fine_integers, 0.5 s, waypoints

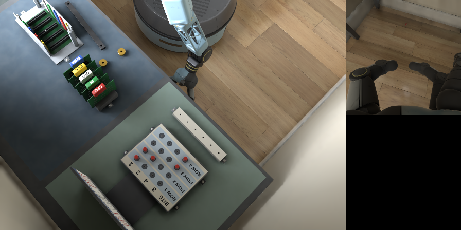R 709 130 328, 67 -21 -71, -26 -96 4, 26, tips 0 -26 158, 30 124 157, 0 24 160, -30 124 157. Base. Camera 1249 211 1783, -31 -4 -95, -28 96 4
70851,12985,32760,27663,-3473,11304,2636,0,-2600,15785,3034,12434,15696,0,2366,15971,-3034,12445,15697,0,0,0

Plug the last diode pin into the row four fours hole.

70811,12953,20318,27663,-3475,11305,2707,0,-2612,15780,3034,12441,15688,0,2394,15984,-3034,12521,15718,-26,0,1
